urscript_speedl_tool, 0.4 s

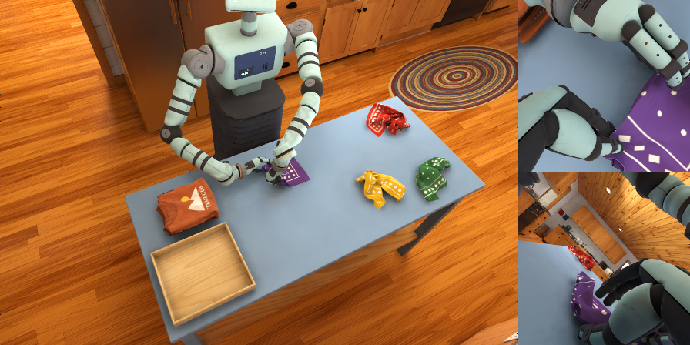R 58 1232 875, 58 77 27, 69 -64 33, 35, tips 13 16 104, 18 64 105, 3 64 105. L 116 1211 797, 42 88 21, 80 -47 38, 0, tips 13 -31 106, 19 -41 105, 3 -37 105. Base. Camera 2098, 2 82 57, 100 -3 0

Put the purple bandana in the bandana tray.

speedl(in_tool([0.000, 0.027, 0.023, 0.00, 0.00, 0.00]), a=5) # right
rq_move(142) # right
set_thumb([0.000, 0.000, 0.000]) # right
set_index([0.000, 0.000, 0.000]) # right
set_middle([0.000, 0.000, 0.000]) # right
speedl(in_tool([0.000, 0.001, 0.000, 0.00, 0.00, 0.00]), a=5) # left
rq_move(255) # left
set_thumb([0.000, 0.000, 0.000]) # left
set_index([0.000, 0.000, 0.000]) # left
set_middle([0.000, 0.000, 0.000]) # left
set_base([0.000, 0.000, 0.000])
